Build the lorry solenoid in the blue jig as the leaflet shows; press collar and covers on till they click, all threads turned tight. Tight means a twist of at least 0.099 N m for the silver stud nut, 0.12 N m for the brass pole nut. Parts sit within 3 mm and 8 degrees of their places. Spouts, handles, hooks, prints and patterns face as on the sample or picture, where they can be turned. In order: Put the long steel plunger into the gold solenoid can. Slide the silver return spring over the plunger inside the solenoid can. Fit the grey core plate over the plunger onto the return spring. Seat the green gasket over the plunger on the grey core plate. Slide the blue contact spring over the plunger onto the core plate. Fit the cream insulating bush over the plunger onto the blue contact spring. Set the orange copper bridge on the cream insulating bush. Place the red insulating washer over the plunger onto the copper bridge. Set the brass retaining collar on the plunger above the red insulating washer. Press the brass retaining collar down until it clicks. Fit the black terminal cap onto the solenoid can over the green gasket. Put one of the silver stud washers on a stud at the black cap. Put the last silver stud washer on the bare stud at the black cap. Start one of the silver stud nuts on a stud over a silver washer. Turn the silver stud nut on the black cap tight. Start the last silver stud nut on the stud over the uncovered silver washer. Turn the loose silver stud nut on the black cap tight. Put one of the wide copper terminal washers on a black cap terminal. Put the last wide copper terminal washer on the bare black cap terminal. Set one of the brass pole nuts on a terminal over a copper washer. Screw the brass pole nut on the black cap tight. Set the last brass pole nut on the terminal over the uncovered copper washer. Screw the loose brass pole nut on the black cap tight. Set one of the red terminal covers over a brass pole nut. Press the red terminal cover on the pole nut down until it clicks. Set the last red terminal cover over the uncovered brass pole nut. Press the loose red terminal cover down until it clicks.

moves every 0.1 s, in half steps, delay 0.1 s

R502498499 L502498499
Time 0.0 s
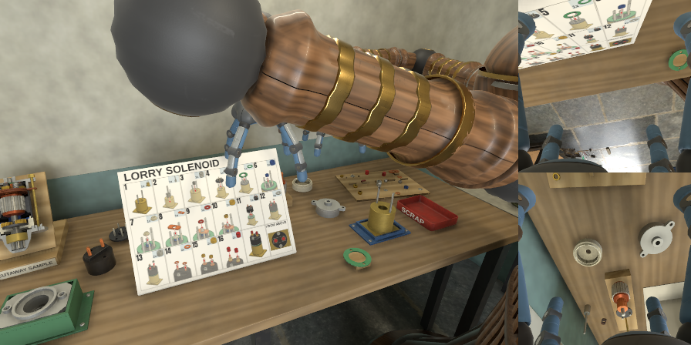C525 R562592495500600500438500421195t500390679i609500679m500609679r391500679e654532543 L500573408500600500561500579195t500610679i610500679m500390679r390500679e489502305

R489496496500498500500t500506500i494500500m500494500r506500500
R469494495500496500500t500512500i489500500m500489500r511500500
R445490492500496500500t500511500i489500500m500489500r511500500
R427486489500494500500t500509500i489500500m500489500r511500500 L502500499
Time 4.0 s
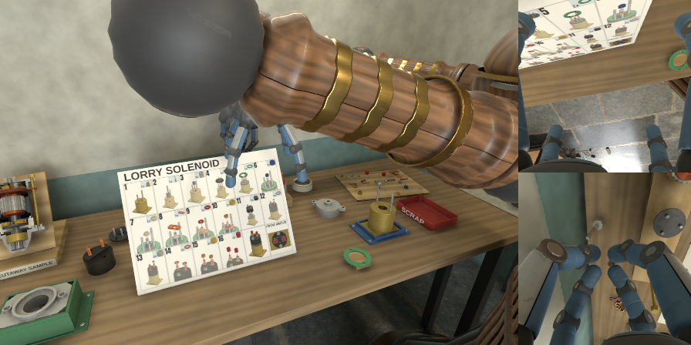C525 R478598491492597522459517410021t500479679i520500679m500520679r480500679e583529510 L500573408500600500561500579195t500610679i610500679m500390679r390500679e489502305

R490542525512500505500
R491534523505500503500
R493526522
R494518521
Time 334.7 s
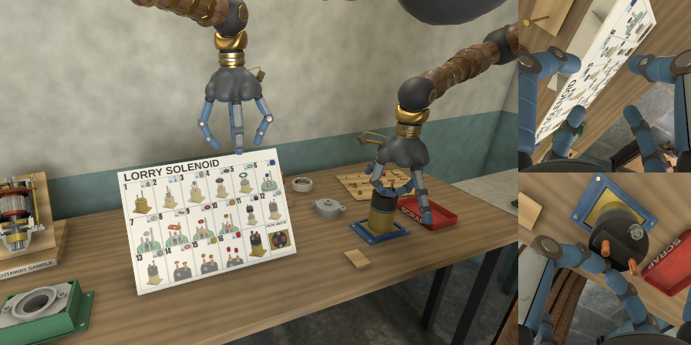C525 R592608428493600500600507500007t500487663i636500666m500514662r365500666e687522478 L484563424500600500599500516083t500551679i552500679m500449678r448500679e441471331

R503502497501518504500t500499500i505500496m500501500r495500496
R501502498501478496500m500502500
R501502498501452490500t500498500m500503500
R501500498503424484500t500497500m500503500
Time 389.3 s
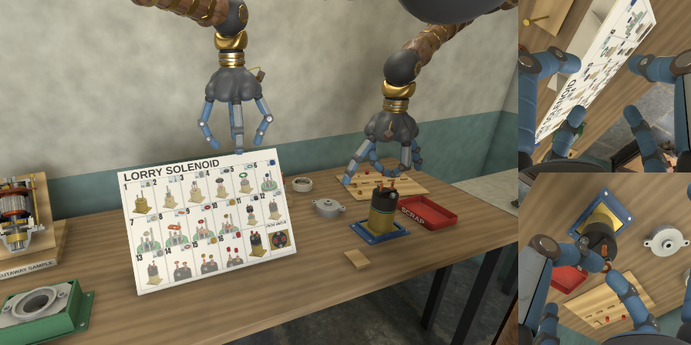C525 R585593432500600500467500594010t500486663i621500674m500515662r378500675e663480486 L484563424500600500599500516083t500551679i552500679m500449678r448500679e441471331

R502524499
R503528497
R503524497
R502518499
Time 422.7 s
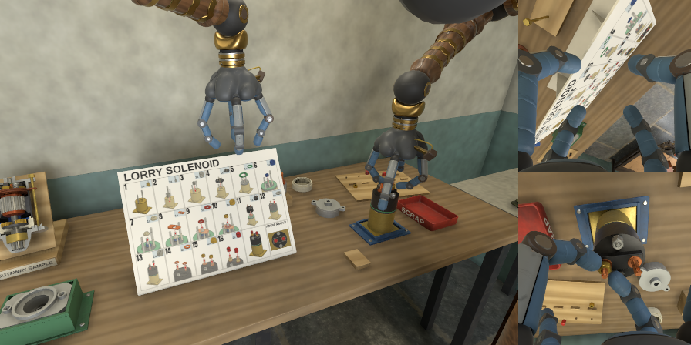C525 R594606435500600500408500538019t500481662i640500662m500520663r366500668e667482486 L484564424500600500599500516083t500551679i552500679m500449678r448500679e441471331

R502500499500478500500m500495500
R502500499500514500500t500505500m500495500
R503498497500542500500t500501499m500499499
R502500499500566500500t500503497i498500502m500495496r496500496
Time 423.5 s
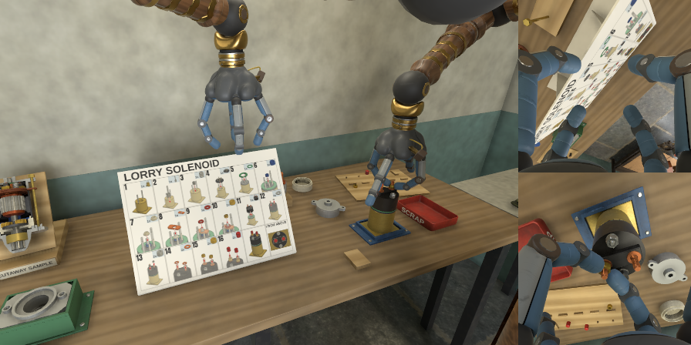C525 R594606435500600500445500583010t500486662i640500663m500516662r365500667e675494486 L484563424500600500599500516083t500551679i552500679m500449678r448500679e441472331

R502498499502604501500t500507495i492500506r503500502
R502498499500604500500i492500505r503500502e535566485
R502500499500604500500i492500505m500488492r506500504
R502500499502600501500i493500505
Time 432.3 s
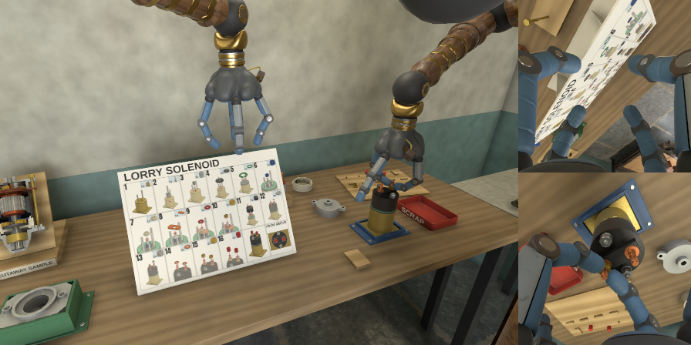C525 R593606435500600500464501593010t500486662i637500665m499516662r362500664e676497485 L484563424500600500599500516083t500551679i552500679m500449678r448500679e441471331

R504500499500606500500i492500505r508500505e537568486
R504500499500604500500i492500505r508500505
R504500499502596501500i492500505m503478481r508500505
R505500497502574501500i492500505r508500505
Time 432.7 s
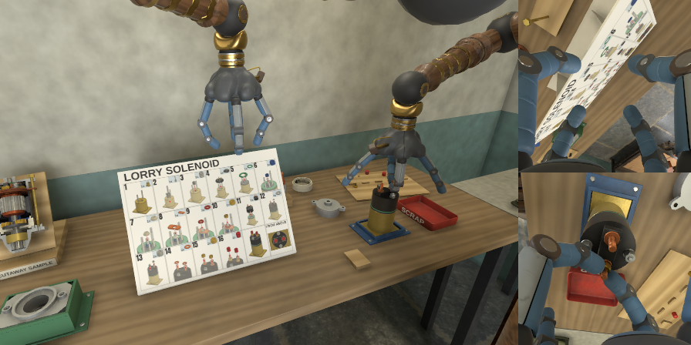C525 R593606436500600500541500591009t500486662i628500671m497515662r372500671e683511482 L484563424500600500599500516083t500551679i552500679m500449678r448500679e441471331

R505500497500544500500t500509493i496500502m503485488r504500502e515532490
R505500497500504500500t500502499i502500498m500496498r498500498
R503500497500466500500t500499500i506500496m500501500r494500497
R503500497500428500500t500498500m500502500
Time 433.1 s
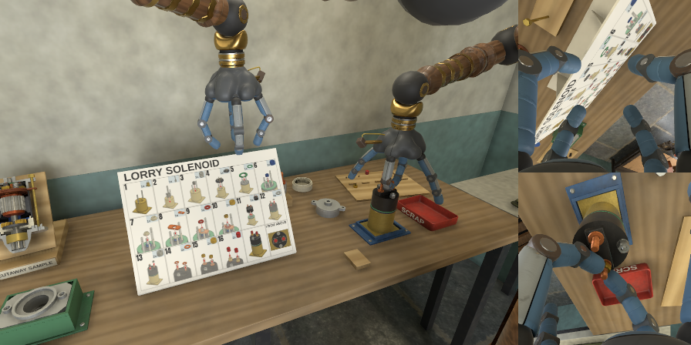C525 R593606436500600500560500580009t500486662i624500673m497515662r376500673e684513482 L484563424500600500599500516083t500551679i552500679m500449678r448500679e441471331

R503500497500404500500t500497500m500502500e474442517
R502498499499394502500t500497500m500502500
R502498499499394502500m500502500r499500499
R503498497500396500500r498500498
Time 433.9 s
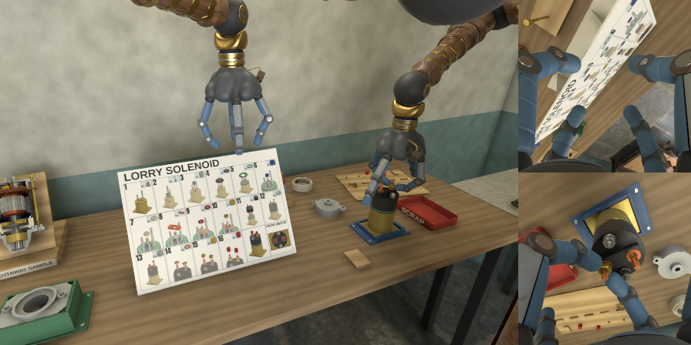C525 R594606435500600500423500564017t500482662i628500671m497519663r371500670e669486486 L484564424500600500599500516083t500551679i552500679m500449678r448500679e441471331

R502498499498418499500t500500501i517500488m503498500r483500487e471458500
R502498499498452499500t500504501m502495500r487500490
R504500501500490500500
R504502499500524500500t500505500m501495500
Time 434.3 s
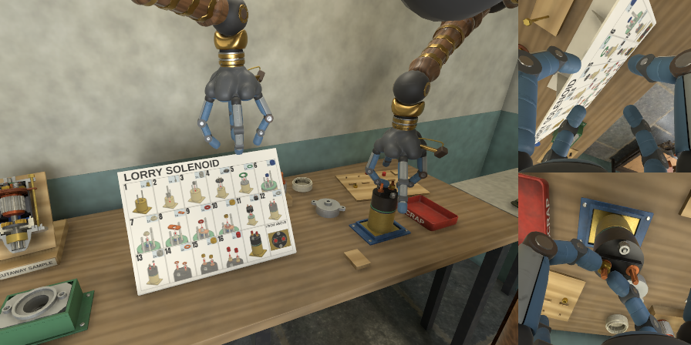C525 R594606435500600500402500521013t500484663i644500659m500517663r355500658e665480486 L484564423500600500599500516083t500551679i552500679m500449678r448500679e441471331

R502500499500548500500t500501499m500497498
R502500499500574500500t500507494i496500503m499488491r505500504
R502500499502594501500t500512489i492500506m499480483r507500506
R502500499502604501500t500515488i492500506m499477481r508500506e538564497
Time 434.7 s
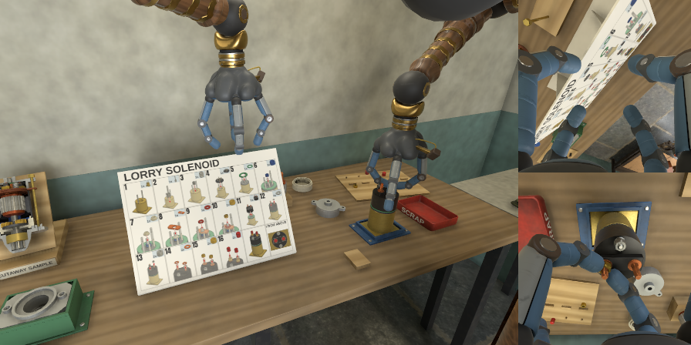C525 R594606435500600500420500560010t500486662i643500660m500515663r356500659e671488486 L484564424500600500599500516083t500551679i552500679m500449678r448500679e441471331

R502500499500606500500t500514489i492500506r508500506
R502498499500604500500i492500506m501477481r508500506
R502500499500604500500i492500505r508500505e534562489
R502500499500604500500i492500505r508500505
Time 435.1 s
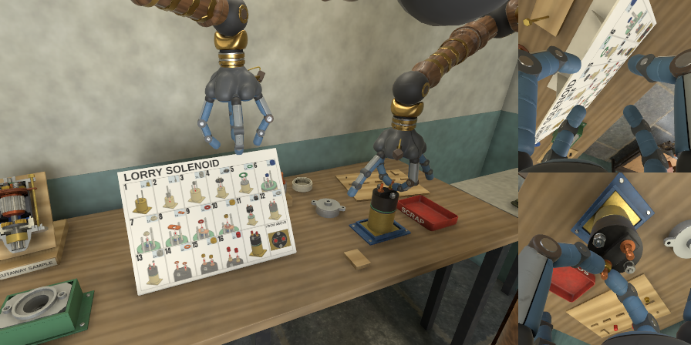C525 R594606435500600500487500599008t500487662i634500667m499515662r366500667e678501485 L484563424500600500599500516083t500551679i552500679m500449678r448500679e441471331

R504500499502604501500i492500505r508500505e534568483
R504500499502594501500i492500505r508500505
R505500497500570500500i491500505r508500505
R505500497500536500500t500508494i497500501m501487490r503500501
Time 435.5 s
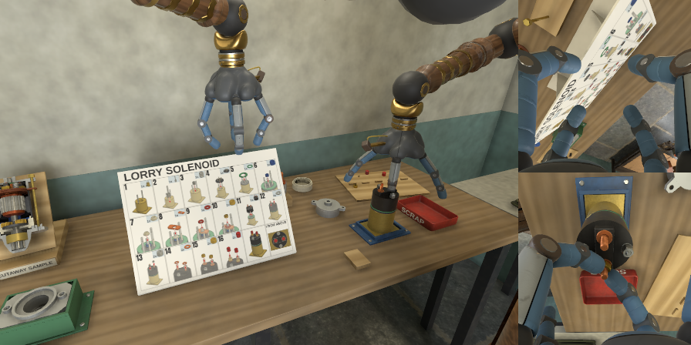C525 R594606436500600500557500582008t500486662i624500673m499514663r375500673e685514481 L484563424500600500599500516083t500551679i552500679m500449678r448500679e441471331

R503500497502496501500t500501499i504500497m500498499r496500497
R503500497502458501500t500499500m500501500
R503500497500422500500t500498500i505500497m500502500e479454515
R503500497500400500500t500497500m500502500
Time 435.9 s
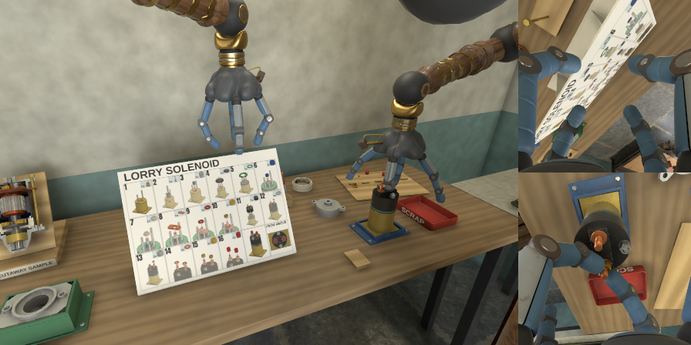C525 R594606435500600500546500589011t500485662i626500671m499516663r374500671e682509483 L484563424500600500599500516083t500551679i552500679m500449678r448500679e441471331

R502500499500394500500t500497500m501502500
R502498499498396499500t500497500i501500500m501503500r499500500e469436514
R502498499498396499500m501502499
R502498499500396500500
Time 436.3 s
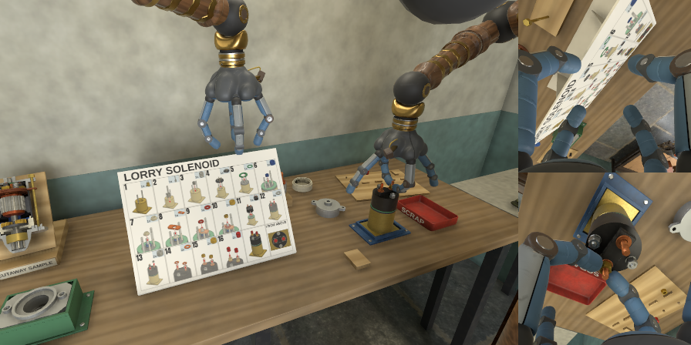C525 R594606435500600500469500595018t500482662i627500670m499519663r372500670e675495486 L484564424500600500599500516083t500551679i552500679m500449678r448500679e441471331

R504498499500396500500i507500496r494500496
R502498499498398499500i512500492m501500500r488500492e467446505
R502498499498406499500i513500491r487500491
R504500499500422500500t500499501i511500492r489500492
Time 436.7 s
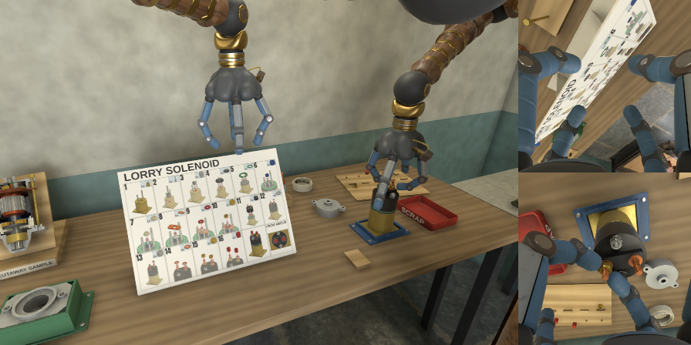C525 R594606435500600500411500546019t500481662i636500666m500520662r364500665e667483486 L484563424500600500599500516083t500551679i552500679m500449678r448500679e441471331

R504500499499456502500i507500494r493500494
R502498499500486500500i504500496
hold
Ri505500496r498500499
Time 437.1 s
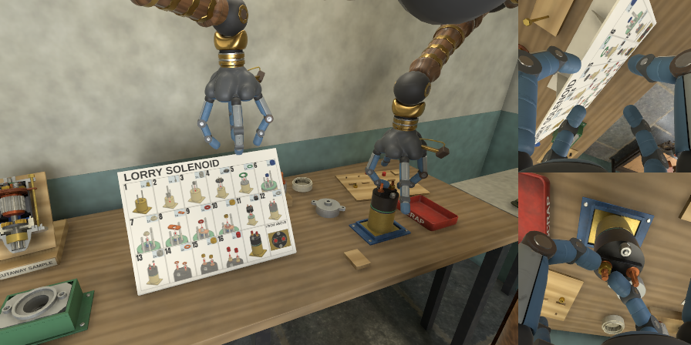C525 R594606435500600500402500518020t500480663i641500662m500520662r356500659e665479486 L484563424500600500599500516083t500551679i552500679m500449678r448500679e441471331

R502500499500506500500i505500496
R502500499499534502500
R500498500499564502500i503500497
R502498501500578500500
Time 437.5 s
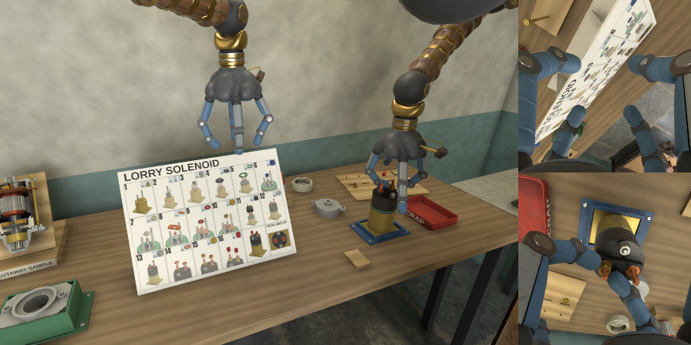C525 R594606435500600500407500536020t500480663i645500659m500520662r354500658e668483486 L484564424500600500599500516083t500551679i552500679m500449678r448500679e441471331

R502500499500580500500
R502500499500580500500e530552496
R501498498500574500500t500503500m500498501
R502500499502546501500t500505500m500496501
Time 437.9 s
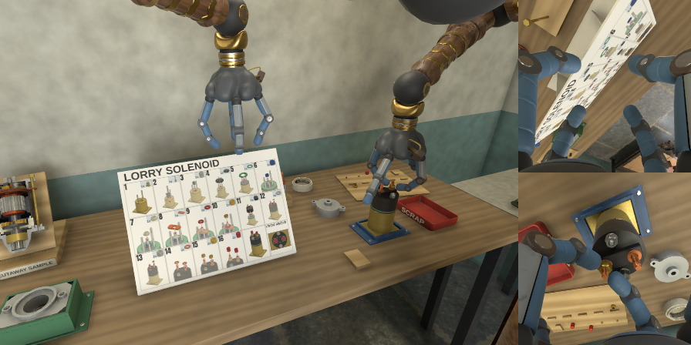C525 R594606436500600500444501583020t500480663i646500658m500520662r354500658e674493486 L484564424500600500599500516083t500551679i552500679m500449678r448500679e441471331

R502500499502516501500t500505500m500495500
Rt500505500m500494500
Rt500500499m500497500
Rt500506495i497500502m500491493r503500502
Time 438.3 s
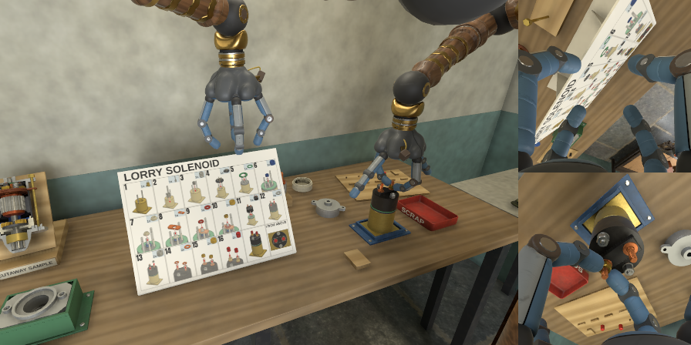C525 R594606435500600500456500590011t500485664i646500658m500516664r354500658e675494486 L484563424500600500599500516083t500551679i552500679m500449678r448500679e441471331

Rt500511490i492500506m500483485r507500506
Rt500516487i492500506m500477479r508500506
Rt500514488i492500506m500478481r508500506
Rt500515489i492500506r508500506
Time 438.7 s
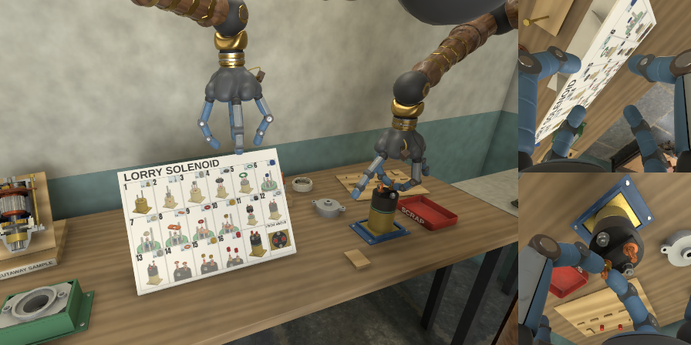C525 R594606436500600500456500590009t500486662i639500663m500514662r361500663e675494486 L484564424500600500599500516083t500551679i552500679m500449678r448500679e441471331

R502498499500502500500i492500505r508500505
Ri492500505r508500505
R502500499500504500500i492500505r508500505
R502500499500516500500i493500504r508500505
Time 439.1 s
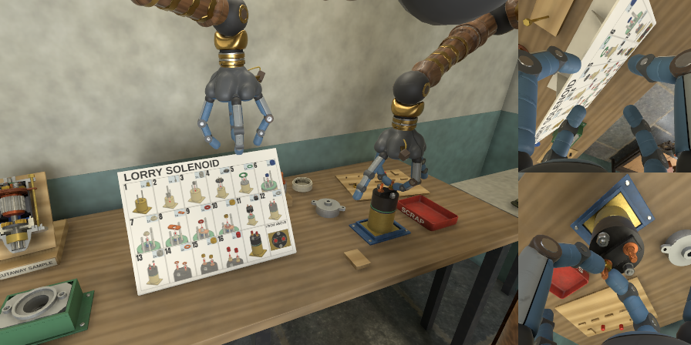C525 R594606435500600500457500590008t500487662i629500669m500515663r370500669e675494486 L484563424500600500599500516083t500551679i552500679m500449678r448500679e441471331

R501500498500528500500i493500504r508500505
R501500498500534500500i493500504r509500504
R502500499500534500500i494500503r508500504
R502500499501534502500i494500503
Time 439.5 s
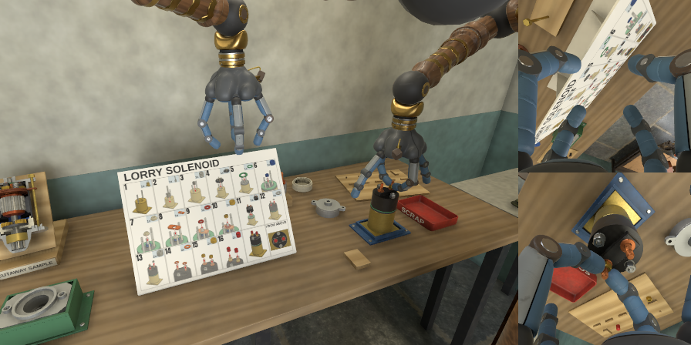C525 R594606435501600500476500597008t500487662i621500674m500515663r381500675e677498485 L484563424500600500599500516083t500551679i552500679m500449678r448500679e441471331

R501500498502534501500
R501500498500534500500
R500500500500534500500
R502500501500534500500e514528494
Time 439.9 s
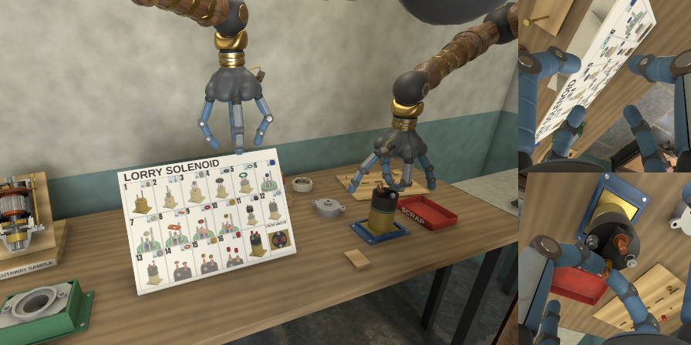C525 R594606435500600500502500600008t500487662i617500676m500515663r384500677e679502484 L484563424500600500599500516083t500551679i552500679m500449678r448500679e441471331

R502500501500534500500
R502500501502534501500
R502500501502534501500
R500500500500536500500
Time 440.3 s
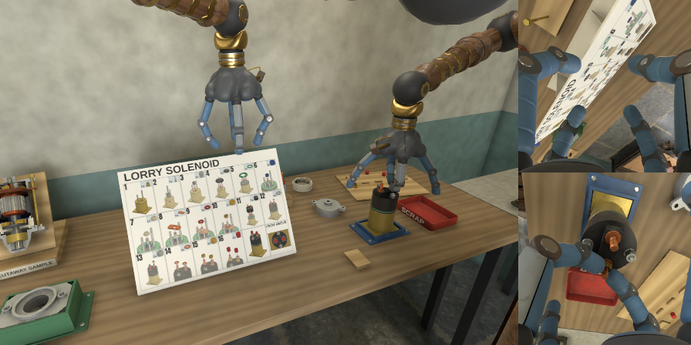C525 R594606435500600500528500596008t500487662i617500676m500515663r384500677e681507483 L484563423500600500599500516083t500551679i552500679m500449678r448500679e441471331

R500500500500536500500
R502500501499534502500
R500500500501534502500
R500500500502534501500
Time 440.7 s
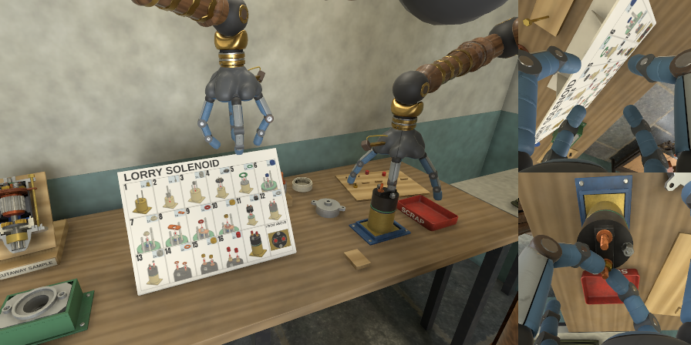C525 R594606435500600499552501586009t500486663i617500676m501515663r384500677e684512482 L484563424500600500599500516083t500551679i552500679m500449678r448500679e441471331

R500500500500532500500
R499500502500520500500i499500501m497476479
R499500502500508500500t500511491m497481485
Rt500504497i499500500m499493496
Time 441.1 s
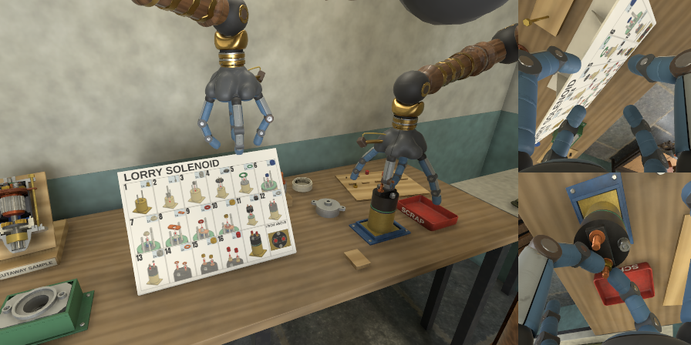C525 R594606435500600500566500575010t500486663i616500677m503515663r384500677e685514481 L484563424500600500599500516083t500551679i552500679m500449678r448500679e441472331

Rt500499500i500500499m499500500
Ri501500499m500501500
Rt500498500m500502500
Rt500497500m500503500
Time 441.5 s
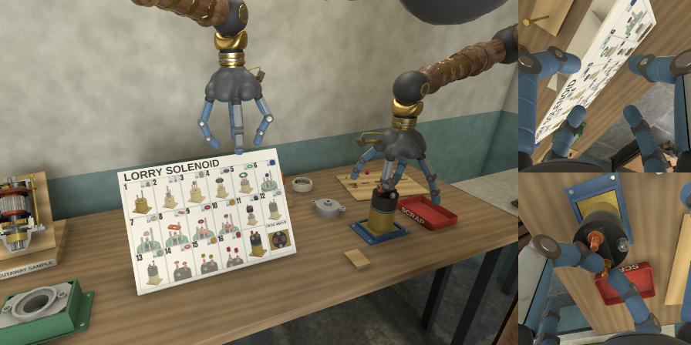C525 R593606436500600500567500574012t500485663i616500676m502516664r384500677e685514481 L484564424500600500599500516083t500551679i552500679m500449678r448500679e441472331

Rt500496500m500504500
Rt500496500
Ri511500495m499502500r488500494
Rt500499500i516500491r481500489
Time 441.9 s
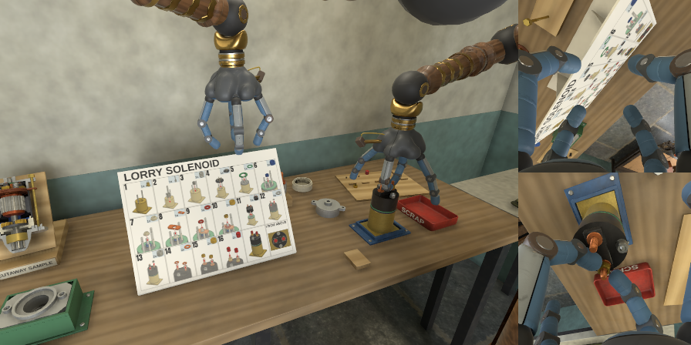C525 R593606436500600500567500574020t500481663i617500676m502520664r384500677e685514481 L484563424500600500599500516083t500551679i552500679m500449678r448500679e441471331

Ri521500488r477500485
Ri518500487m499499500r484500489
Ri513500490m499499499r489500492
Ri508500494r493500495
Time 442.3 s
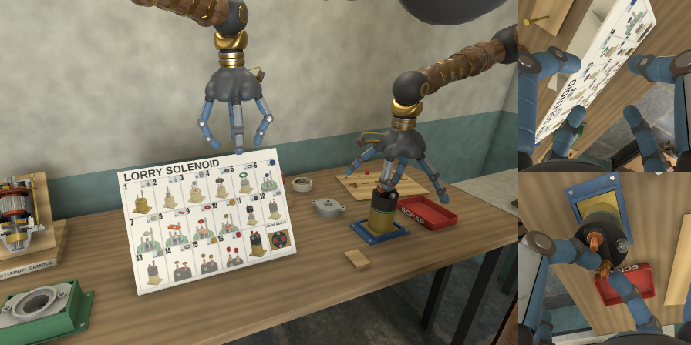C525 R593606436500600500567500574020t500480663i639500663m501520664r361500663e685514481 L484563424500600500599500516083t500551679i552500679m500449678r448500679e441471331

Rr495500496
Rt500499500i502500498m500502500
R502496499
R502490499r498500498
